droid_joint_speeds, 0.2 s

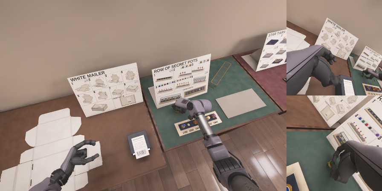R joints 9 19 78 42 -58 -41, 503 -359 26, 0 0 -100, 87 50 0, 1, tips 15 34 109, 21 54 110, 5 45 66, -12 42 59, -28 39 53. L joints -26 23 135 51 -52 52, 369 170 237, 8 -90 -43, -95 -20 23, 48, tips 15 -16 124, 23 -78 126, 5 -78 125, -11 -40 66, -27 -37 59. Torso joints 581. Base. Head -17 60. Camera 223 -20 877, 47 -15 -87, -30 -96 0

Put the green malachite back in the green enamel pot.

[0.00, 0.00, 0.00, 0.00, 0.00, 0.00, 1.00, -0.007, -0.020, 0.009, 0.000, 0.016, 0.008, 0.000, 0.000, 0.000, 0.000, 0.000, 0.000, 0.000, 0.000, 0.000, 0.00, 0.00, 0.00, 0.00, 0.00, 0.00, 0.50, 0.000, 0.000, 0.000, 0.000, 0.000, 0.000, 0.000, 0.000, 0.000, 0.000, 0.000, 0.000, 0.000, 0.000, 0.000, 0.000, 0.000, 0.000, 0.00, 0.00, 0.00]
